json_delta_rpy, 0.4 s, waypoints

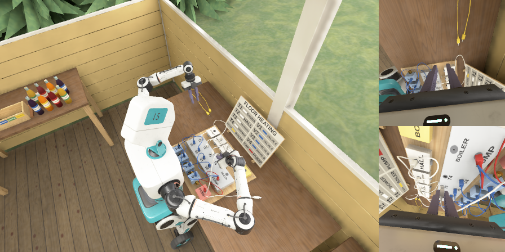R 421 -43 139, 0 65 -76, -100 -7 -6, 15. L 481 378 242, 0 -25 -97, 100 0 0, 30. Base. Camera 28 -599 1383, 22 56 -80, 88 -46 -8

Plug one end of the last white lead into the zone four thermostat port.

{"right": {"position": {"x": -0.2, "y": -0.5, "z": -33.6}, "rotation": {"roll": -0.1, "pitch": 3.0, "yaw": -3.4}, "grip": 0.00}, "left": {"position": {"x": 0.2, "y": -0.1, "z": -0.6}, "rotation": {"roll": -0.2, "pitch": 0.1, "yaw": -0.3}}, "base": {"forward": -0.3, "left": 0.0, "turn_left": 0.0}}
